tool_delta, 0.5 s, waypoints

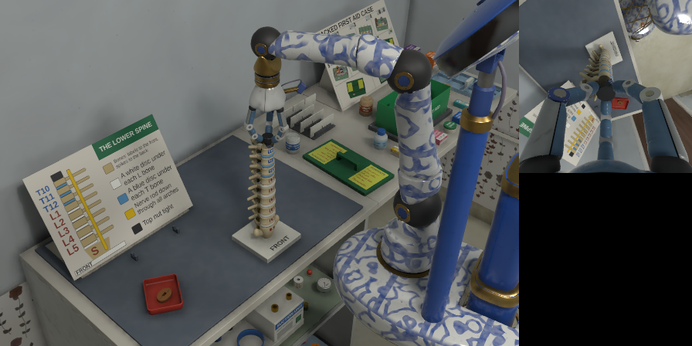R 14 935 1372, 1 100 0, -15 0 -99, 25, tips 0 -20 147, 19 10 147, -18 11 146. Base. Camera 2102, 0 61 79, 100 1 0

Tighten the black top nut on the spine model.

R500501500499500629485t500507497i491496496m507495497 B500500500
